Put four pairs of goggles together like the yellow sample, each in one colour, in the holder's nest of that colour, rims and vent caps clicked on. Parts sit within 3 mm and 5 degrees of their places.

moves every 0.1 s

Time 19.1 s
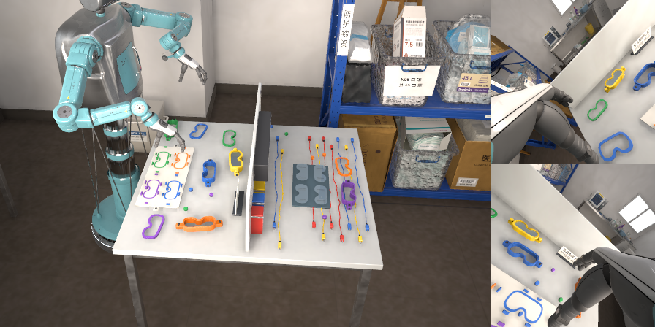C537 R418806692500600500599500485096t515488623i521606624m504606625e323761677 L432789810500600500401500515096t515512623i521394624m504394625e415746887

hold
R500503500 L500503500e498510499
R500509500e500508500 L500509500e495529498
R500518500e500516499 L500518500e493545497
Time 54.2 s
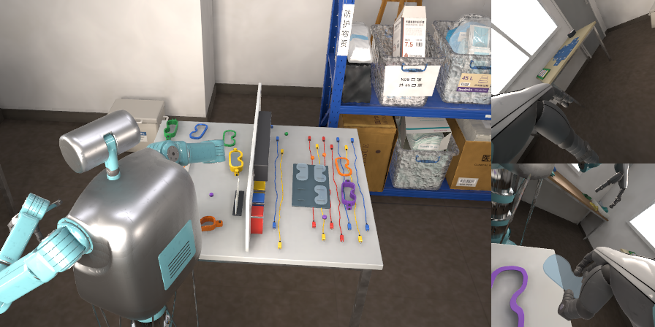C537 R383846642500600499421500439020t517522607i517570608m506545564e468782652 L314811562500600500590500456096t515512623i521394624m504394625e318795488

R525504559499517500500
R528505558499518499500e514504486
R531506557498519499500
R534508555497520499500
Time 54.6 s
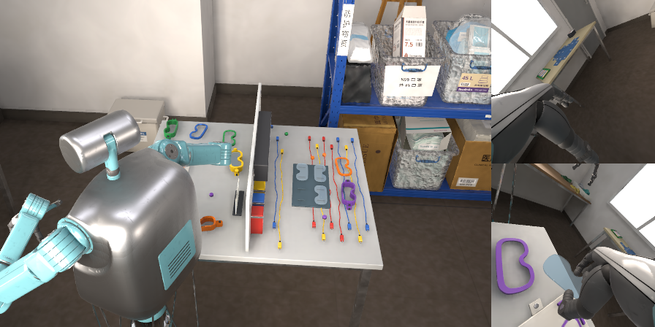C537 R394848667500600496408498461020t517522607i517570608m506545564e474782647 L314811562500600500590500456096t515512623i521394624m504394625e318795488

R537509552497520498500
R538511550496521498500
R537513546496520498500
R534515540496518498500
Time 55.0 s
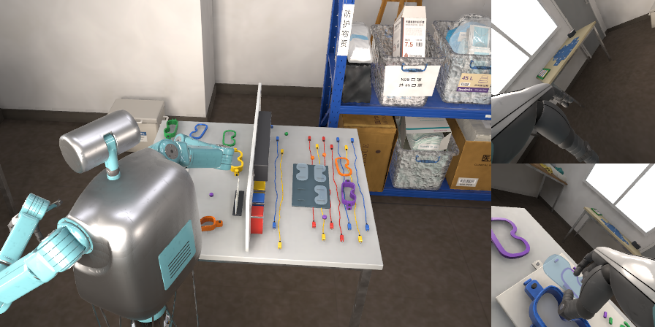C537 R410852687499600490401498489020t517522607i517570608m506545564e475784645 L314811562500600500590500456096t515512623i521394624m504394625e318795488

R524517528498513498500
R514518516499507498500
R505513506500503499500
R501507502
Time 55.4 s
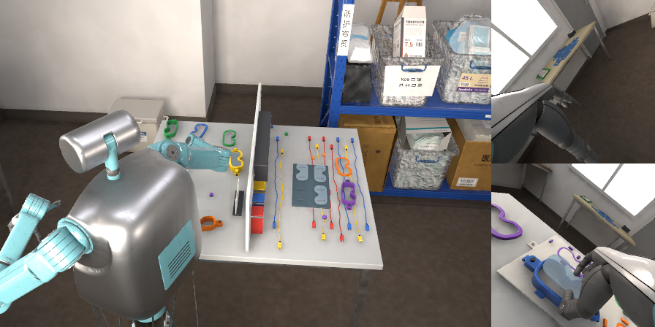C537 R417858696500599488400500502020t517522607i517570608m506545564e472787646 L314811562500600500590500456096t515512623i521394624m504394625e318795488

hold
hold
hold
hold
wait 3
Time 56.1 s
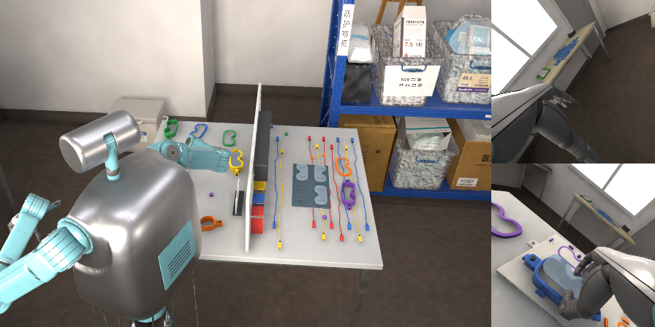C537 R417859696500599488400500502020t517522607i517570608m506545564e472787645 L314811562500600500590500456096t515512623i521394624m504394625e318795488

R501502499499501496500e501493505
R503503498498501492500
R503503498498501490500
R503503498499501490500
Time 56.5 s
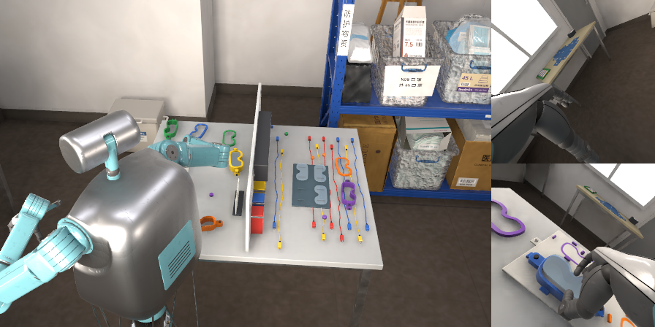C537 R418860695510598486401511503020t517522607i517570608m506545564e472784648 L314811562500600500590500456096t515512623i521394624m504394625e318795488

R502503499
R501504499500500498500
hold
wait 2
Rt500504498i500495499m500500499
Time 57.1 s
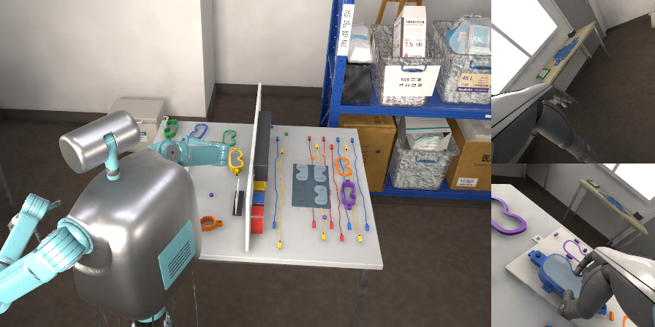C537 R419861695514598486401514504020t517522607i517570608m506545564e471783649 L314811562500600500590500456096t515512623i521394624m504394625e318795488

Rt500501500i500498500
Rt500499500i500501500m500500501
Rt500498500m500500501
Rt500498500i500502500
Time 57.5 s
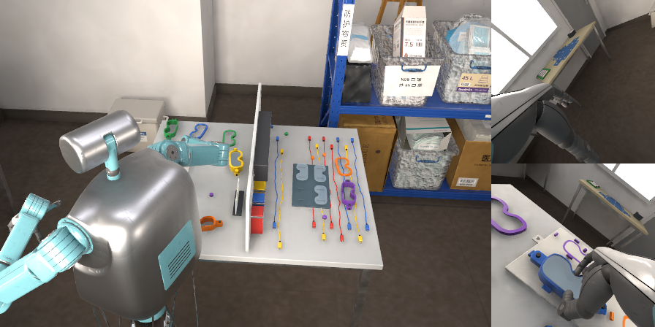C537 R419861695514598486401514504021t517521607i517570608m506545564e471783649 L314811562500600500590500456096t515512623i521394624m504394625e318795488

Rt500498500i500503500
hold
Ri500502500
Rt499498500i499504500
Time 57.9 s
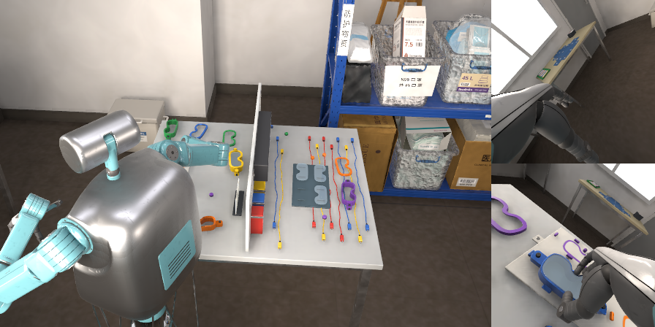C537 R419861695514598486401514504024t517519607i517573608m506545564e471783649 L314811562500600500590500456096t515512623i521394624m504394625e318795488

Rt499496500i499508500m500499504
Ri499508500m500498507
Rm500499507
R500498501i500499500m500500505
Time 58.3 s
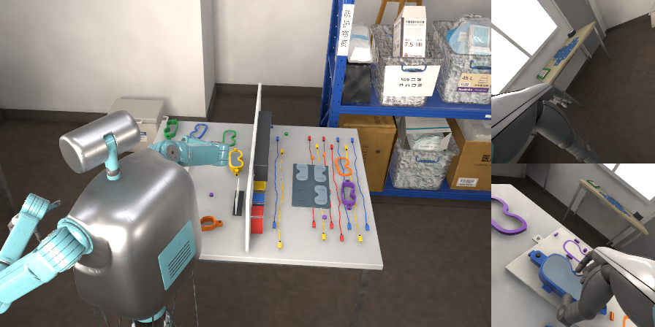C537 R419861695514598486401514504031t516516607i516581607m506543570e471783649 L314811562500600500590500456096t515512623i521394624m504394625e318795488

R500489504501500500500m500500503
R500481509502500502500t500501500m500500502
R501482521506500506500i500499500
R503488531509501509500m500500501
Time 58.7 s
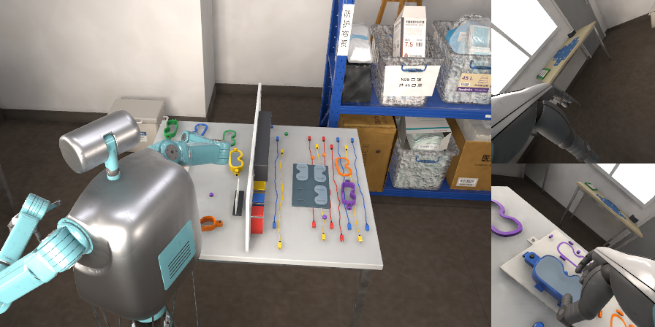C537 R419855699510599490401511504030t516516607i516578608m506544574e472781649 L314811562500600500590500456096t515512623i521394624m504394625e318795488

R503493532509501509500
R502495525507501507500
R501498514
hold
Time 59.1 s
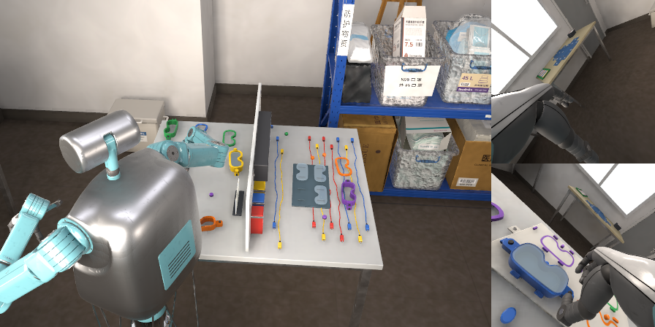C537 R419853710500600499400500506029t516516607i516578608m506543574e469784650 L314811562500600500590500456096t515512623i521394624m504394625e318795488

hold
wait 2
Rt501499501i500501502
Rt502495508i499506510
Rt502486515i499516516
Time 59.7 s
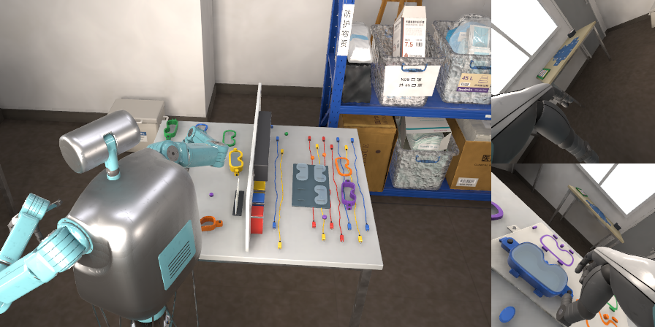C537 R419853710500600499400500506032t517515610i515581612m506543574e469784650 L314811562500600500590500456096t515512623i521394624m504394625e318795488

Rt499478514i499521513
Rt500478508i501515506
Rt499487502i501509500
Rt499494499
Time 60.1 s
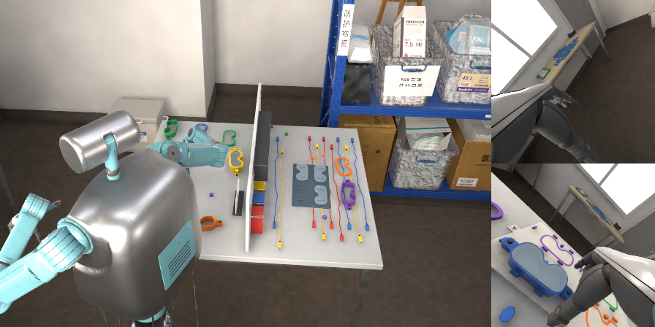C537 R419853710500600499400500506069t517490624i515603624m506543574e469784650 L314811562500600500590500456096t515512623i521394624m504394625e318795488

Rt498498499
hold
R501498497500500497500
R503496492500500492500
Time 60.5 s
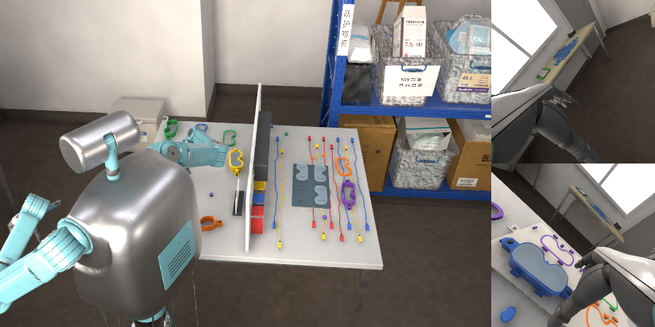C537 R419853709502600499400502506071t515487623i515604624m506543574e470783650 L314811562500600500590500456096t515512623i521394624m504394625e318795488

R503498489500500490500
R502503491500500491500
R502507494500500494500
R501508498
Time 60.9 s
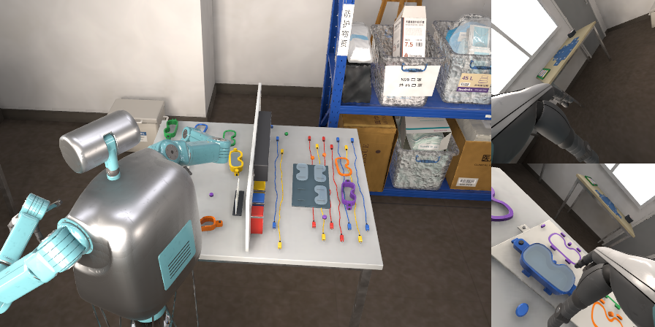C537 R421854706514599499401514506071t515487623i515604624m506543574e472780650 L314811562500600500590500456096t515512623i521394624m504394625e318795488

R501507500
R502504500
R503501500
R504500500
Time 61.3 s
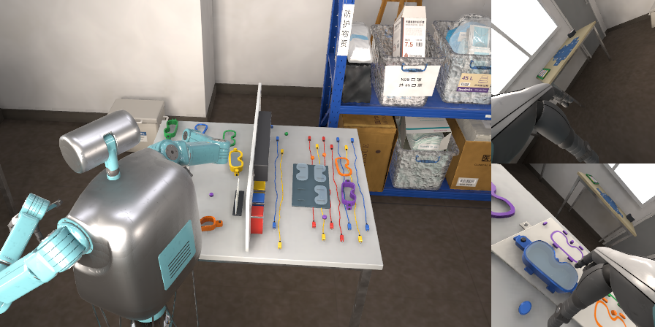C537 R422856706514599499401514506071t515487623i515604624m506543574e472780650 L314811562500600500590500456096t515512623i521394624m504394625e318795488

R504500500
R504500500
R503500501
hold
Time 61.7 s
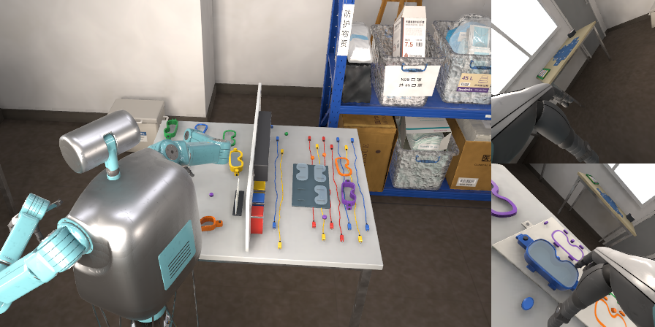C537 R423856706514599499401514506071t515487623i515604624m506543574e473780650 L314811562500600500590500456096t515512623i521394624m504394625e318795488

R498499503500500502500
R494496507500500507500
R492494510501500510500
R492493511501499510500
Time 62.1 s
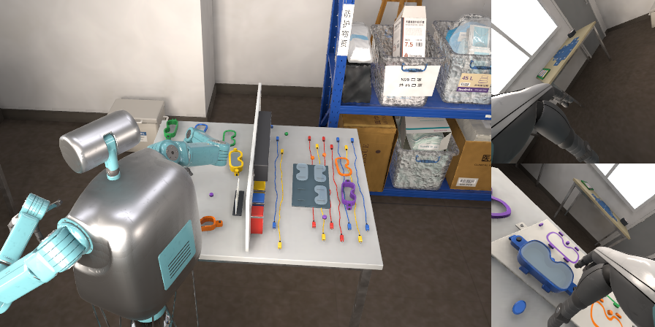C537 R421854708506600500400506506071t515487623i515604624m506543574e471782649 L314811562500600500590500456096t515512623i521394624m504394625e318795488

R494495509501499507500
R497498504500500504500
hold
hold
